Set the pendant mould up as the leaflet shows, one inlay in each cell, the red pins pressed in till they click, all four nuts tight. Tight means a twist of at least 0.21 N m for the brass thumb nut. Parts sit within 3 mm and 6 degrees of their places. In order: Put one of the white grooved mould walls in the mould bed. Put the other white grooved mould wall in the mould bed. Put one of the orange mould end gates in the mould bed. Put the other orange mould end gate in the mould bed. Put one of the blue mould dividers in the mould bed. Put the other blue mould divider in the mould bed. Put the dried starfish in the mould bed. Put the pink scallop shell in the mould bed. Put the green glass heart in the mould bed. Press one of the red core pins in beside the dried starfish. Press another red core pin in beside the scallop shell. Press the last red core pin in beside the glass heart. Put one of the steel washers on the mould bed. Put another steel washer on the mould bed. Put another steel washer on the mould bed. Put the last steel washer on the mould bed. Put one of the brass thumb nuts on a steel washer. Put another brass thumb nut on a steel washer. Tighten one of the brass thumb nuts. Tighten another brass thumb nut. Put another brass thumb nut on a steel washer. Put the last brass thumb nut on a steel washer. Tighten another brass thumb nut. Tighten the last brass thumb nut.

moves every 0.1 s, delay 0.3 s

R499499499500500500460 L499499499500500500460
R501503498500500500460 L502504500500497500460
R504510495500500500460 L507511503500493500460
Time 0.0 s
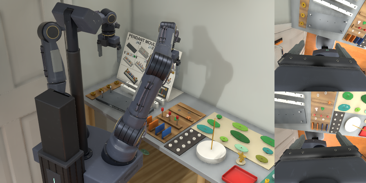C531 R532730671500600500584500446110e519678594 L461733719500600500584500446110e396677675

R510522491 L515524507500485500500
R516534487500500500460 L524537512500476500460
R519542485500500500460 L530547515500470500460
R520543484500500500467 L532550516501468500460
R516536485 L532551516501467500463
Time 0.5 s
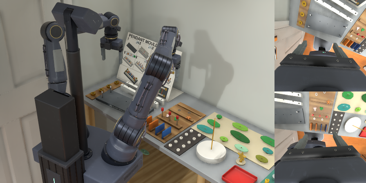C531 R536739668500600500584500446073e519678592 L467743723500600500594500465078e403678679

R511524490 L533550516501467499500
R505513494 L533551517501466499500
R501505498 L533552517501466499500
L532550517501467499500
L532549516501468499500
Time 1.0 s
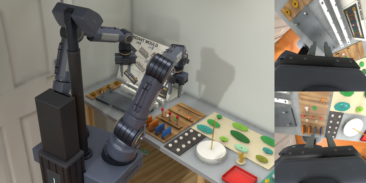C531 R544756662500600500584500446040e520678590 L486773733499600500595501530026e425685689

L526539513500474499500
R499499499 L517527509500482499500
L509513505501491499500
L503505502
hold
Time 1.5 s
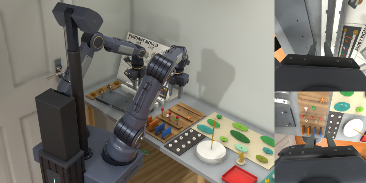C531 R544756662500600500584500446040e520678590 L499792739500600499574501568026e445698695

L499499500500500500500
hold
hold
hold
hold
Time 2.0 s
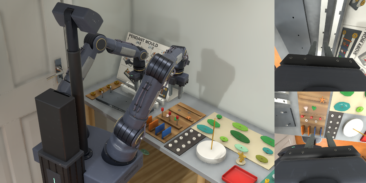C531 R544756662500600500584500446040e520678590 L500794740500600500572500570026e446699696

R498498499 L498499499
hold
hold
L499499499
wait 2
L499503501
L499507502
L499513502
L499517501
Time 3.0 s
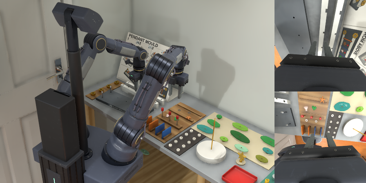C531 R544756662500600500584500446040e520678590 L500794740500600500572500570026e446699696

L499517500
L499515500
L499511500
L499507500
hold
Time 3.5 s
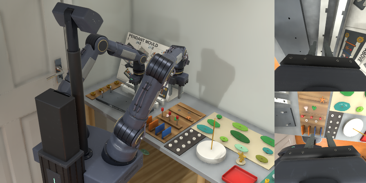C531 R544756662500600500584500446040e520678590 L500801741500600500572500570026e449702698

hold
L499499499500499500474
hold
hold
hold
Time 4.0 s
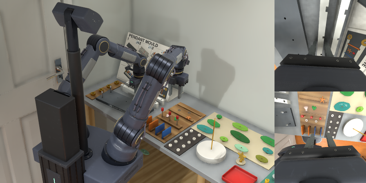C531 R544756662500600500584500446040e520678590 L500804741500600500571500570026e449703698

hold
hold
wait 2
L499495500
L499488500
L499477500
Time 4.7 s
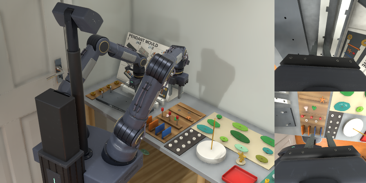C531 R544756662500600500584500446040e520678590 L500804741500600500571500570018e449703698

L499469499
L498464497
L495465495
L485473487500498500500
L475482477500496500500
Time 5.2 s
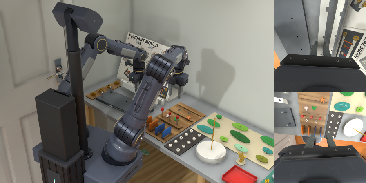C531 R544756662500600500584500446040e520678590 L499790740500600500571500570018e446698695

L465489467500495500500
L459494460500494500500
L457497458500494500500
L459499461500494500500
L471505473
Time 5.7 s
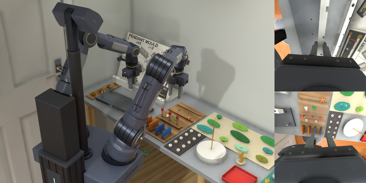C531 R544756662500600500584500446040e520678590 L483784725500600500565500576018e432685685

L486510487499498501500
L495508495
L498503498
hold
hold
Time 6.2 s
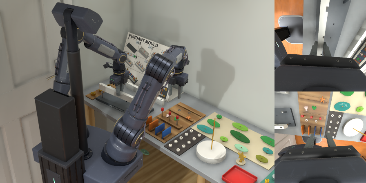C531 R544756662500600500584500446040e520678590 L473787715500600500561501579018e423680680

hold
L500499500
hold
L500500500
L499501500
L499502500501500499500
L499503499
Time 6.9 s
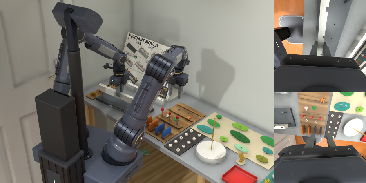C531 R544756662500600500584500446040e520678590 L473787715500600500561501579018e423680680

L500504499
L499505499
L499505500
L499503500
L499501499
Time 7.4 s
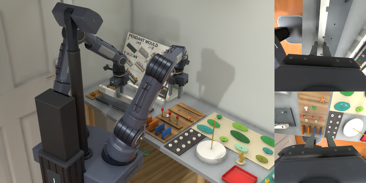C531 R544756662500600500584500446040e520678590 L474790715500600500561499579018e424680680

L499500499
hold
hold
hold
L500499500
L500500500
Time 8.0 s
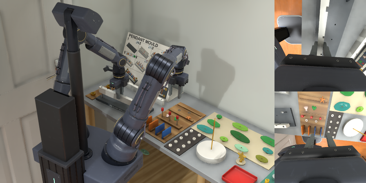C531 R544756662500600500584500446040e520678590 L473791715500600500561499579018e425681681

L499500500
hold
L498500500
L498500499
L499500498
L499500498
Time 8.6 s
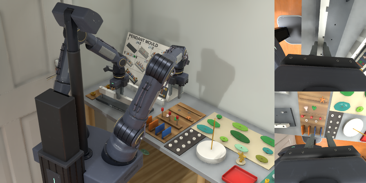C531 R544756662500600500584500446040e520678590 L473791715500600500561499579018e425681681

L500500498
hold
L501499499
L501500500
L500500500
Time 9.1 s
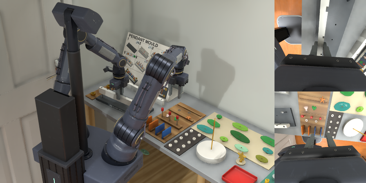C531 R544756662500600500584500446040e520678590 L473792715500600500561499579018e425681681

L499500500
hold
hold
hold
hold
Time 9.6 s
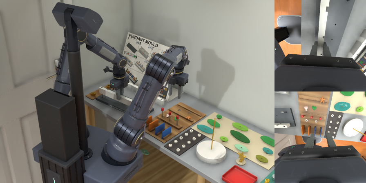C531 R544756662500600500584500446040e520678590 L474792715500600500561499579018e426681681

L499500500
L499502499
L499503499
L499504499
L499505500
L499505500
L499505499
L499505499
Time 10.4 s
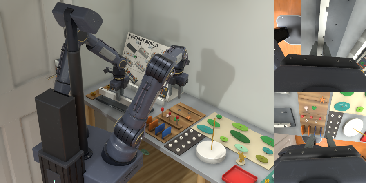C531 R544756662500600500584500446040e520678590 L473794715500600500561499579018e427682682

L499505499
L499504500
L499504500
L500505499
L500505499
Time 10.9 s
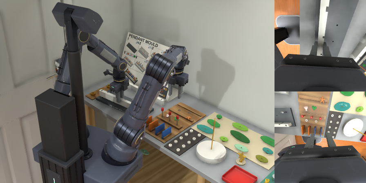C531 R544756662500600500584500446040e520678590 L473797715500600500561499579018e429683683

L499503499
hold
hold
hold
L499500500500500500510
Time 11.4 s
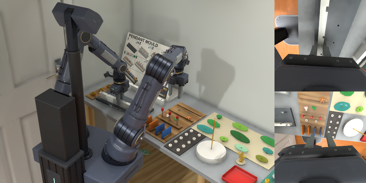C531 R544756662500600500584500446040e520678590 L473800715500600500561499579018e430684684

hold
hold
hold
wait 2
L500499499
L500494499
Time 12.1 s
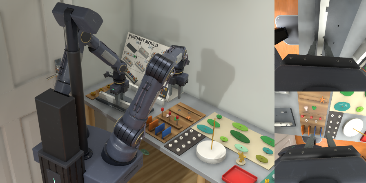C531 R544756662500600500584500446040e520678590 L473800715500600500561500579028e430684684

L499488499
L499477500
L500469501
L506471506
L514478513500501500500
L526492524500503501500
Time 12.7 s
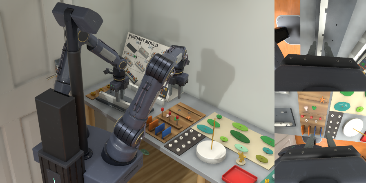C531 R544756662500600500584500446040e520678590 L474791715500600500561499579028e426681681

L536505533500504500500
L543512539500505500500
L544513541500505500500
L543513540500504500500
L540513537500504499500
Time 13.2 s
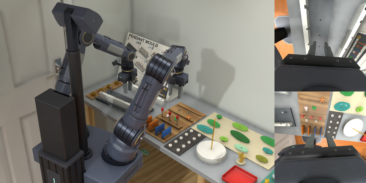C531 R544756662500600500584500446040e520678590 L489788729500600500565500576028e437688688

L531510529500504499500
L520506518
L509502509501501499500
hold
hold
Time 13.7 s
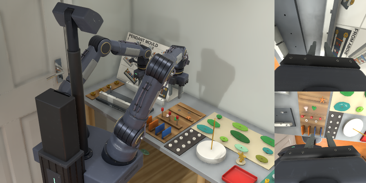C531 R544756662500600500584500446040e520678590 L507794746499600499570501571028e453707699

L499500500
L499500500500500500495
L499503501
L498507501
L498512501
L498515501
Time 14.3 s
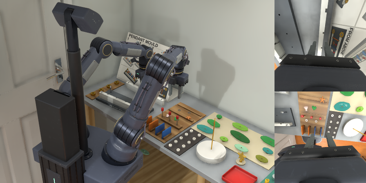C531 R544756662500600500584500446040e520678590 L508795747500600500571500571028e453708699

L499515501
L499514500
L499511499
L499506499
L499502499
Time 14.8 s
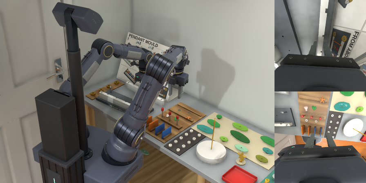C531 R544756662500600500584500446040e520678590 L508803748500600500571500571023e455711701

hold
hold
L499499500500500500477
hold
hold
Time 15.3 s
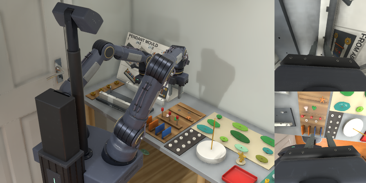C531 R544756662500600500584500446040e520678590 L508805748500600500571500571023e455712701

hold
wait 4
L499494499
L499486499
L499474500
L498466499501501499500
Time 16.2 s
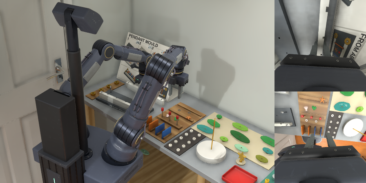C531 R544756662500600500584500446040e520678590 L508804748500600500571500571018e455711701

L490465493500509500500
L480470486500518500500
L467478477500531500500
L460485471500542500500
L463490473500549500500
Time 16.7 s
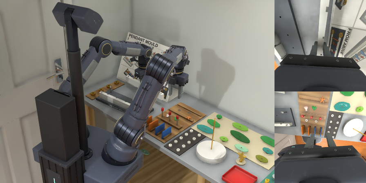C531 R544756662500600500584500446040e520678590 L505790746500600500577500564018e448702697

L470493478499552501500
L482496486499553501500
L491498492499554500500
L496498496500554500500
L496498497500555500500
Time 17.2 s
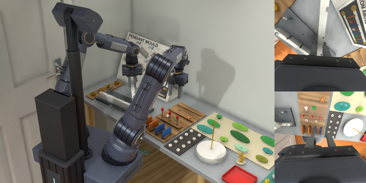C531 R544756662500600500584500446040e520678590 L488784734500600500599500486018e429690695

L496498496500555500500
L496499496500555500500e488506512
L497498496500555500500
L497498496500553500500
L497498496500555500500
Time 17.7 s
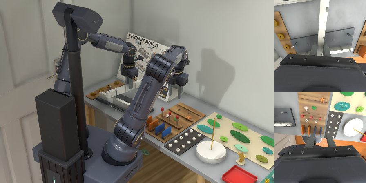C531 R544756662500600500584500446040e520678590 L486784732500600500540500409018e423691700

L497500497500551500500
L498506497500537500500
L499512498500519500500
L499509499500507500500
L499503499500502500500
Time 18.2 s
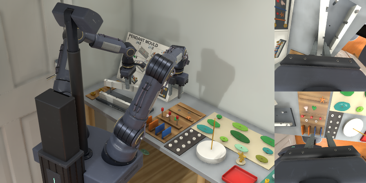C531 R544756662500600500584500446040e520678590 L485784730500600500448500415018e418694705

hold
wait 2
L499499500500501500500
hold
L499500499
L499501499
